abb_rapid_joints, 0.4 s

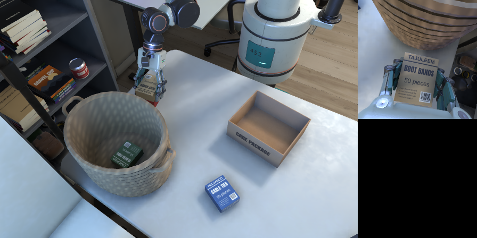R joints 25 38 149 16 69 142, 642 -218 859, 43 7 -90, 17 -99 0, 70. Torso joints 80. Camera 1105 285 1616, -45 -37 -81, -56 83 -7
MoveAbsJ [25.3,37.7,149.0,15.8,68.7,142.1], vmax, fine, tool0;
g_MoveTo 69.5;
Set_torso [79.6];

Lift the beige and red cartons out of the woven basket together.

MoveAbsJ [25.3,44.2,155.0,15.5,69.1,142.3], vmax, fine, tool0;
g_MoveTo 67.8;
